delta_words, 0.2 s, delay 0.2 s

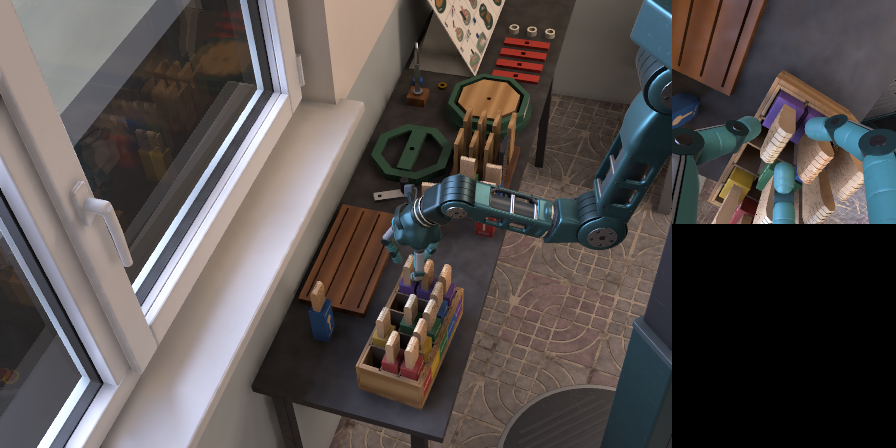R 35 1360 1139, -9 99 3, 91 10 -40, 44, tips 0 -31 153, 26 15 152, -26 15 152. Base. Camera 1527, -7 73 68, 100 9 0

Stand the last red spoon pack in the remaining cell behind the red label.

R right 15 up 28 away 44 cw 11 open 1t500500500i500500500m499500500 B500500500
